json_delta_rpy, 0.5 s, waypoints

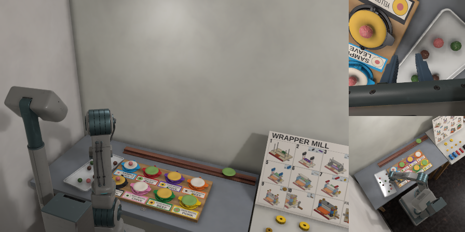R 356 199 86, 0 0 -100, -53 85 0, 30. Base. Camera -743 -559 1071, 84 29 -46, 34 -94 3

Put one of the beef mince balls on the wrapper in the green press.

{"arm": {"position": {"x": 0.7, "y": 50.6, "z": -20.7}, "rotation": {"roll": 0.3, "pitch": 0.1, "yaw": 7.7}}, "base": {"forward": 0.4, "left": 0.0, "turn_left": 0.0}}
